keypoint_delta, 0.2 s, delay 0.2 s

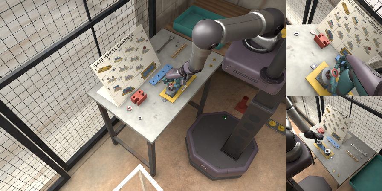R 107 1010 793, 0 100 1, -91 0 42, 15, tips 18 26 106, 18 67 108, 6 45 63, -10 43 56, -22 42 51. Base. Camera 1883, -5 81 59, 100 6 0

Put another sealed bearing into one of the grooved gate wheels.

R501486499495499502504499498t500502501i499498500m500498511r500497510l501497508 B500500500
